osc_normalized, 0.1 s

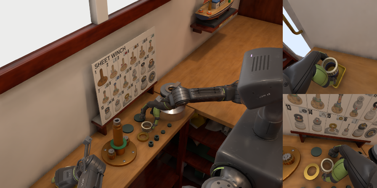R 521 -165 47, 14 37 -92, 94 -35 -1, 66, tips 15 7 124, 24 88 125, 7 87 125, -10 41 66, -21 39 59. L 580 263 43, 29 -31 -91, -74 -68 -1, 46, tips 15 -15 124, 24 -76 125, 6 -76 126, -10 -43 55, -22 -42 50. Base. Camera -53 669 979, 47 -64 -61, -81 -59 0

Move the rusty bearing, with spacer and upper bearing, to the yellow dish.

[0.000, 0.000, 0.000, 0.000, 0.000, 0.000, -0.36, 0.000, 0.000, 0.000, 0.000, 0.000, 0.000, 0.000, 0.000, 0.000, 0.000, 0.000, 0.000, 0.000, 0.000, 0.000, -0.002, 0.002, -0.026, 0.000, 0.000, 0.000, 0.36, 0.000, 0.000, 0.000, 0.000, 0.000, 0.000, 0.000, 0.000, 0.000, 0.000, 0.000, 0.000, 0.000, 0.000, 0.000, 0.000, 0.000, 0.000]
